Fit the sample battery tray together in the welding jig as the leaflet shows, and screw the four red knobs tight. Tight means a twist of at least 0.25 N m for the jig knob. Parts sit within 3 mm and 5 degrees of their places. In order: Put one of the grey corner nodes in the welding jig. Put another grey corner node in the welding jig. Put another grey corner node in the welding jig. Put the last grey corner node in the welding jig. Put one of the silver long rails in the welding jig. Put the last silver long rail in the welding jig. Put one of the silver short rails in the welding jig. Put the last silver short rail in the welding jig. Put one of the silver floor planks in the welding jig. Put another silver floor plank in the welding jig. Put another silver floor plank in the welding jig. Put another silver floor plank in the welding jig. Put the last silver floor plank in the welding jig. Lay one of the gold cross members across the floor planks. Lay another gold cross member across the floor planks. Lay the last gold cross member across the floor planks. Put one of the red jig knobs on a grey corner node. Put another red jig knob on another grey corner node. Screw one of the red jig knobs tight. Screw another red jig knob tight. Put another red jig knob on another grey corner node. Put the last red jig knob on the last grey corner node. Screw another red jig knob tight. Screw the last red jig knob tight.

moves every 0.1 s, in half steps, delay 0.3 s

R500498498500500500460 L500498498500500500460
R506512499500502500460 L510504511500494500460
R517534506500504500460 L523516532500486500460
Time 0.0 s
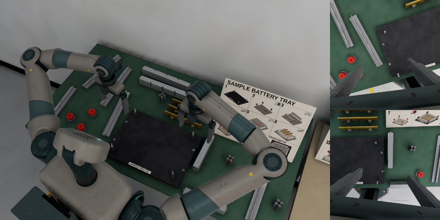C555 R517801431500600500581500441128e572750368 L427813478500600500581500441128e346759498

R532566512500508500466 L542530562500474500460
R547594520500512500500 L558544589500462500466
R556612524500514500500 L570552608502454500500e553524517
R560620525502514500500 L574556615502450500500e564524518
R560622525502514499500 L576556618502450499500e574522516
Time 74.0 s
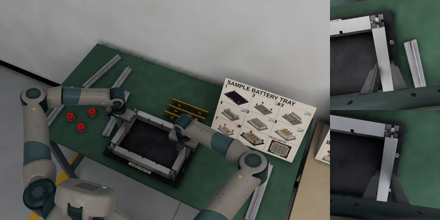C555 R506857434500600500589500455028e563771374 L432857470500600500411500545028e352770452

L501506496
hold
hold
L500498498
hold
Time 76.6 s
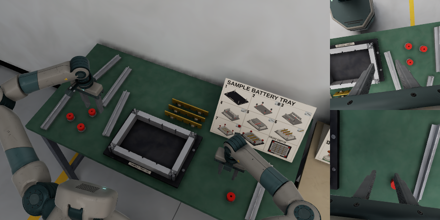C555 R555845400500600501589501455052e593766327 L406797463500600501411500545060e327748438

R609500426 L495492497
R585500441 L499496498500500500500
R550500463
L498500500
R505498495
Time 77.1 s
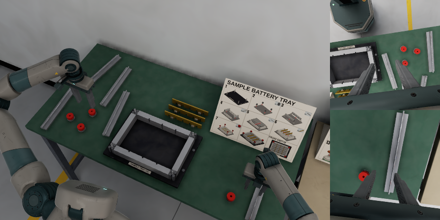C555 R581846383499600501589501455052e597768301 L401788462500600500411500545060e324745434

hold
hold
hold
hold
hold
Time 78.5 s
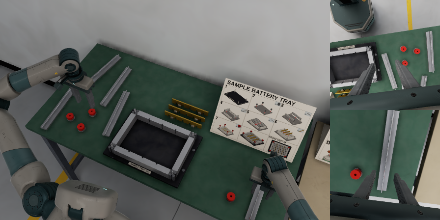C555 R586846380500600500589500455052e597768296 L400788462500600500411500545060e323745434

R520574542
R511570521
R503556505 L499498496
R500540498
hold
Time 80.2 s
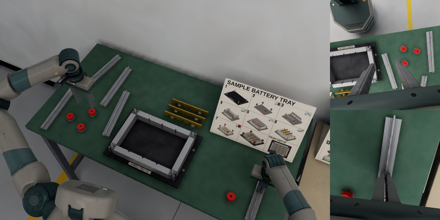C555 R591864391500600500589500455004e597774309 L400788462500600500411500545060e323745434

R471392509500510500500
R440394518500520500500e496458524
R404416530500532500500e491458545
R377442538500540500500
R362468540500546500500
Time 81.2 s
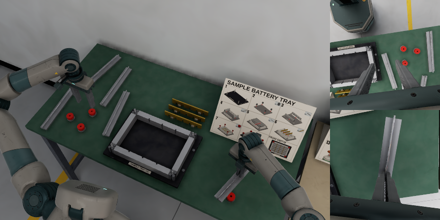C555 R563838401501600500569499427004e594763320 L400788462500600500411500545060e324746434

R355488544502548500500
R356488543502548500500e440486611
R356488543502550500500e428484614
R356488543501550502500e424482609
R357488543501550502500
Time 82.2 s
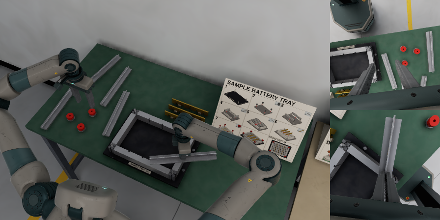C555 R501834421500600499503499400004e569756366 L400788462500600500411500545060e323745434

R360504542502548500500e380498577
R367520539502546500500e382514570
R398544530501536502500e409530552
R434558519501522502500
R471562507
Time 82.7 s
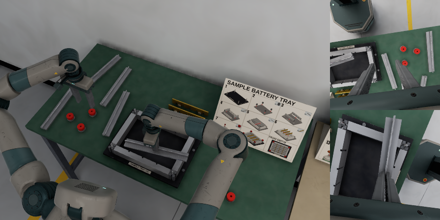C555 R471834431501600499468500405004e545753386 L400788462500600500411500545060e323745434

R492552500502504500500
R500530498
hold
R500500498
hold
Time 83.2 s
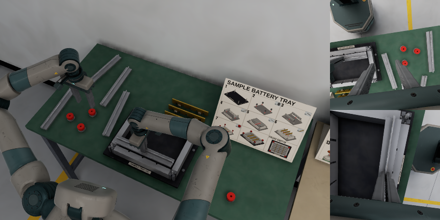C555 R460845434500600500455500411004e532760393 L400788462500600500411500545060e324745434

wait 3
R503496497
hold
hold
R503496497
hold
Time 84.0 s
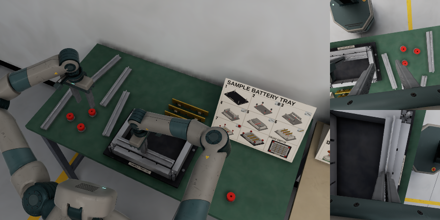C555 R460847434500600500455500411004e532761393 L400788462500600500411500545060e324745434

hold
hold
R500500498501500502500
R498502501503500505500
R498506501
R498508501
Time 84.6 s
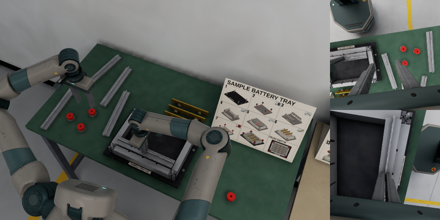C555 R460846434500600500455500411004e533761393 L400788462500600500411500545060e324745434

R500510498
R503508497
R507504496
R505502495500500498500
R503504495499500498500
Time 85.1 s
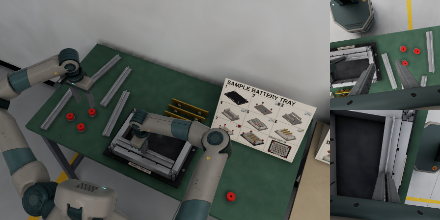C555 R460849435498600501455500411004e533763393 L400788462500600500411500545060e324745434

R499506496
R499508498
R500510500
R500510498
R500512498
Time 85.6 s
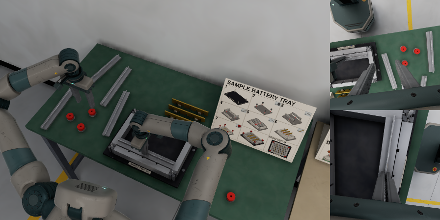C555 R460850435499600500455500411004e533764393 L400788462500600500411500545060e324745434

R500512498
R500512498
R500510498
R501510496
R501512496
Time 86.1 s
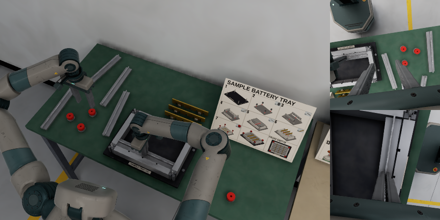C555 R460853435499600500455500411004e533766394 L400788462500600500411500545060e324745434

R501512496
R500512498
R500510498
R500510498
R499510494
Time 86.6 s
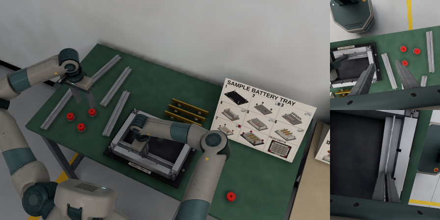C555 R460857435499600500455500411004e532768394 L400788462500600500411500545060e324745434

R499510494
R499508494
R499506496
R499504496
hold
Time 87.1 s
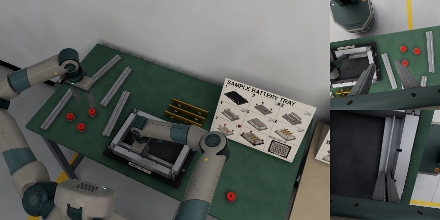C555 R460859434499600500455500411004e532770394 L400788462500600500411500545060e324745434

hold
R501498496500500500510 L484514515500500500492
R500494498500500500509 L467530533
R502486499 L442554560500498500500
R500476500 L428568575e466540486
R500452498 L417578585500496500500e468542486
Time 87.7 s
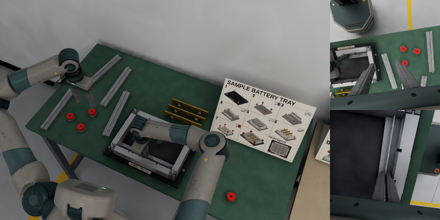C555 R460860434500600500455500411008e532770394 L400789463500600500411500545055e323745434

R508428494 L414580588e472540487
R533406481 L416580590502496500500e480538491
R564398464 L416582590e487532495
R595404449 L416582588
R614416440 L416580588504498501500
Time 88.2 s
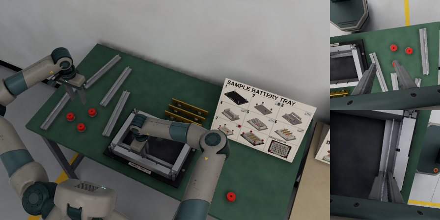C555 R460854434500600500455500411013e532766394 L385803479501600499410501544052e317754431

R624428434 L416580590504496501500
R628432433498500500540e611458410 L413580592
R628434431498500500540e604460404 L413582592502496500500
R628436431498500500540e600462397 L414582590
R628436431498500500515 L416580590
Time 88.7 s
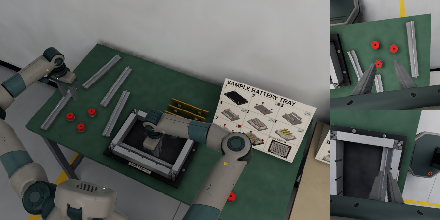C555 R478835425500600501455501411013e551754382 L367821498501600499409501542052e315760431

R628436431 L418578589503498503500
R630434431 L430566575
R630434431 L446552559503496503500
R628436431e566484374 L469528534504498501500
R628436431 L488510516
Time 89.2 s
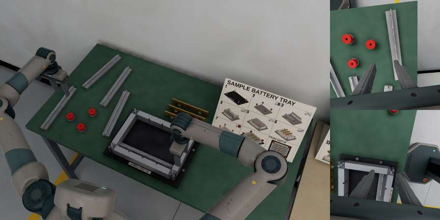C555 R505821410499600501455501411060e573746358 L349839518501600498408502540052e322766437

R628436431
R628434431
R630434431
R630436431e528504387
R630436433e520502394 L500498498
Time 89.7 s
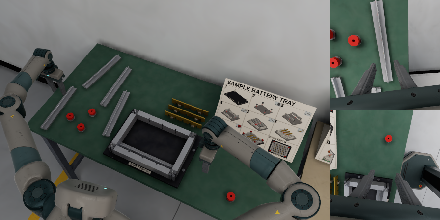C555 R532807396499600501455500411060e587743331 L342846526501600499408501539052e329770442

R625438434
R607446442
R583456455
R550474471
hold
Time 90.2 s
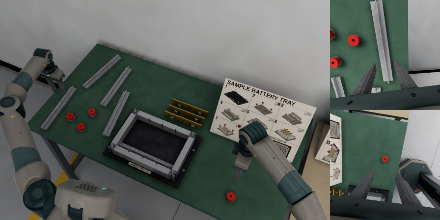C555 R559794382499600501455500411060e593744306 L342846526500600500408500539052e329770442

R507496496
L500498498
hold
hold
hold
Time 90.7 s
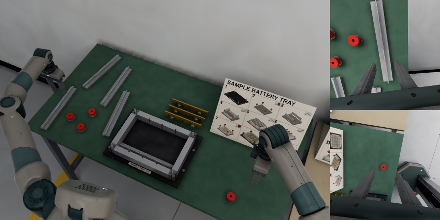C555 R570788376499600500455500411060e594745298 L342846526500600500408500539052e329770442

hold
R499500498 L502496499
hold
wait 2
L492506473500500500478
L481518450
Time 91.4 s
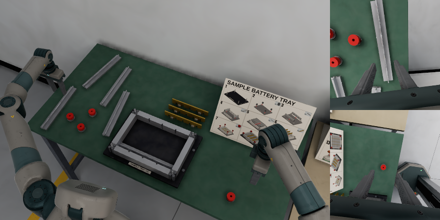C555 R570788377500600500455500411060e594745298 L342846526500600500408500539052e329770442

L473544434
L473564436
L483574453
L492572473
L500556490
L501538496
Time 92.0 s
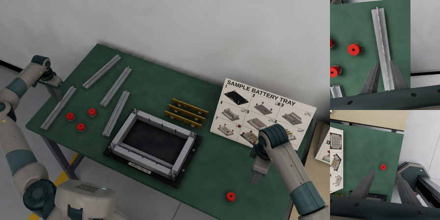C555 R570788376500600500455500411060e594745298 L339852518500600500408500539030e319772435

L500520498
hold
hold
L500498498500500500470
hold
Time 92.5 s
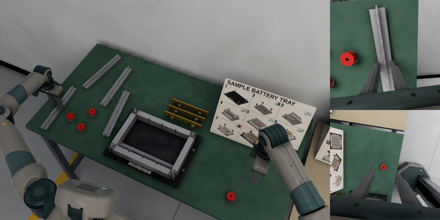C555 R570788377500600500455500411060e594745299 L338864515500600500408500539030e318776434

hold
L501496496
hold
hold
hold
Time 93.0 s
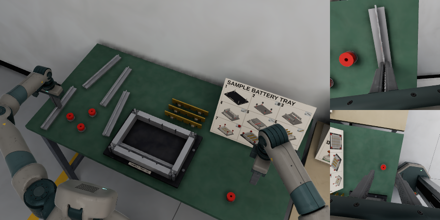C555 R570788377500600500455500411060e594745299 L338864515500600500408500539003e318776434

L500478498e505488505
L500458498
L500428498
L506406493500502500500
L529392482500510500500
L558394465500520500500
L593418447500534500500
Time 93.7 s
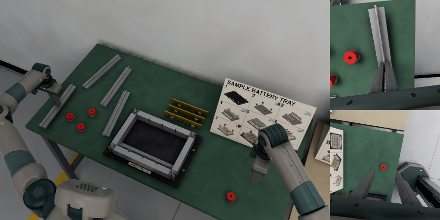C555 R570788377500600500455500411060e594745299 L338857515500600500408500539003e317773434

L615446434500542500500
L630470425498548500500e505484503
L634482424498548500500
L637490423498550500500
L635492422499550498500
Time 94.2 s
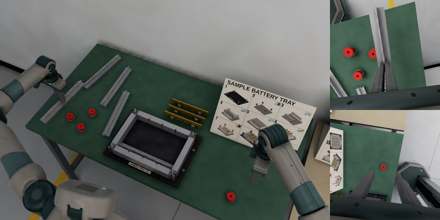C555 R570788377500600500455500411060e594745299 L353840506500600501418499557003e313768430

L637492421499550498500
L637494421499550498500
L637494421498550500500e556486541
L637494423498550500500
L635492422498550500500
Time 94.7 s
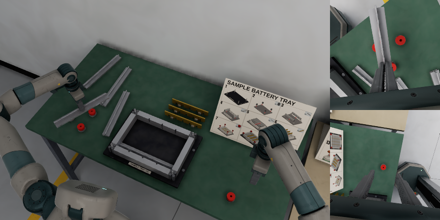C555 R570788377500600500455500411060e594745299 L382838490500600500443500582003e317766433

L635492422500550498500
L635492422500550498500
L635494422500550498500e601490550
L634494424498550500500e612484548
L634492424498550500500
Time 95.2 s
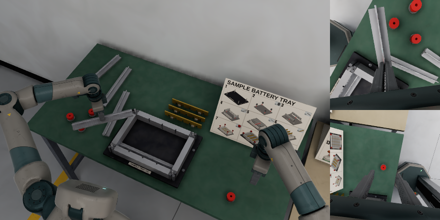C555 R570788377500600500455500411060e594745299 L410837474500600500477500597003e329763442

L634492424498550500500
L633494422500548498500
L632502424500548498500
L627512426500548498500e630502524
L608526438498540500500
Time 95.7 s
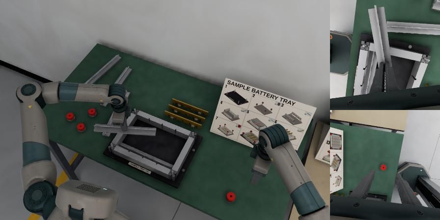C555 R570788377500600500455500411060e594746299 L439836458499600500514500599003e352761451

L582538452500530500500
L546546470500518498500
L522542485500510498500
L504528493
hold
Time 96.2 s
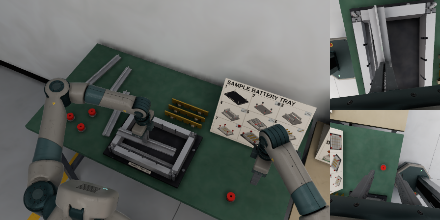C555 R570789376500600500455500411060e594745298 L463842444499600500542501591003e378762456

L498502500
L498498500
hold
hold
hold
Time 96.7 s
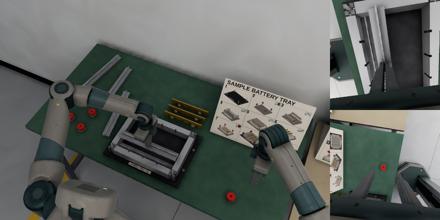C555 R570788376500600500455500411060e594745298 L465847443500600500545500589003e382766456

L496496499
L494498501
hold
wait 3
L498498500
L496502501501500502500
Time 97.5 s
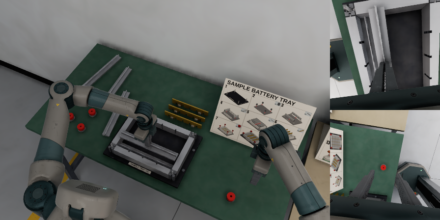C555 R570788376500600500455500411060e594745298 L464847443500600500545500589003e381766456

L495506503
L495510503503500503500
L498510501
L500508498
L503504495
L503504495499500498500
L501504496
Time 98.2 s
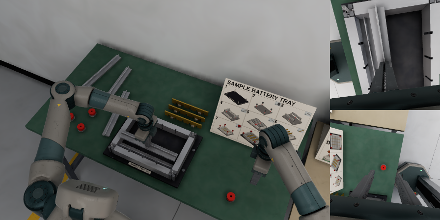C555 R570788376500600500455500411060e594745298 L464849444498600501545500589003e382766456

L498506500497500497500
L496508501499500498500
L496510501
L496510499
L496512499
